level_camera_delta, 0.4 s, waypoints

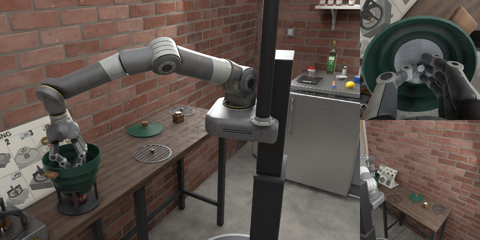R -414 589 1050, 9 100 2, 98 -9 18, 16, tips 0 -18 176, 30 12 176, 0 21 179, -30 10 177. Camera 762, -1 37 93, 100 2 0

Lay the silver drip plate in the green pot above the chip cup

R500533500500500500485t500508497i500501500m500487496r500500500
